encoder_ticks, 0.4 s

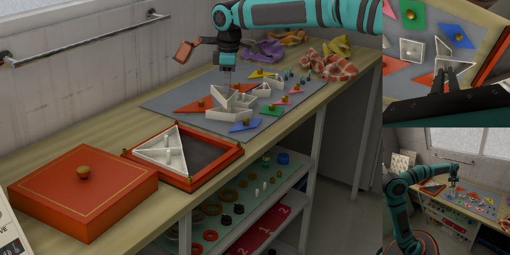R joints 11 5 99 0 76 -40, 691 -120 918, 0 -1 -100, -49 87 0, 11. Base. Camera -25 1103 1507, 51 -73 -46, -82 -57 1
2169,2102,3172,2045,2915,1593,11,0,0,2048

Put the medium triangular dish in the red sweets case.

2061,2033,3248,2050,2909,1766,0,0,0,2048
